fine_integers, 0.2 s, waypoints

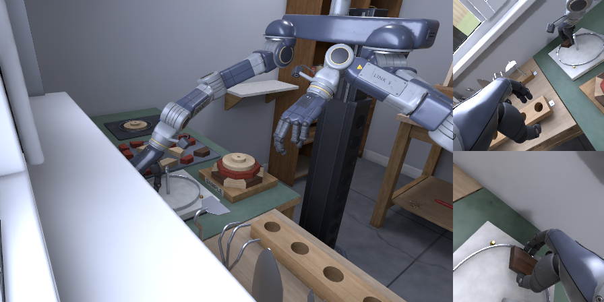R 711 -69 56, 0 0 -100, 100 0 0, 45, tips 15 16 125, 24 77 126, 6 77 125, -10 41 62, -22 40 56. L 409 189 233, 0 0 -100, -100 0 0, 52, tips 15 -14 124, 24 -80 125, 7 -80 125, -10 -40 66, -22 -39 60. Base. Camera 963 642 533, -55 -72 -42, -81 59 4
71113,-6931,5628,-22214,-22207,75,4530,1488,1634,12461,2405,7667,12558,650,7661,12549,-1027,4107,6208,-2160,3953,5626,40927,18892,23312,22217,-22160,18,5150,1518,-1360,12417,2368,-7983,12516,655,-8037,12507,-1006,-4007,6638,-2155,-3906,5973,0,0,0

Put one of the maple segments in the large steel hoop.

71147,-6948,5680,-22215,-22206,79,4450,1466,1696,12462,2404,7643,12557,650,7641,12549,-1027,4107,6408,-2160,3952,5826,40932,18882,23314,22217,-22161,16,5141,1522,-1409,12428,2367,-8000,12517,651,-7991,12504,-1013,-4089,6591,-2113,-3907,6044,6,-8,-1
